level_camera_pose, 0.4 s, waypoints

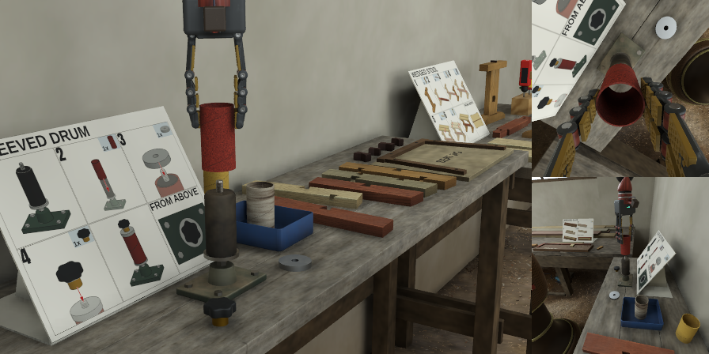R -77 187 1127, 0 100 -1, 100 0 8, 52. Camera 475, 0 25 97, 100 1 0
R481547532500600499600500508052

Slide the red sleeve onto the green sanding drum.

R481569531500600500600500507048
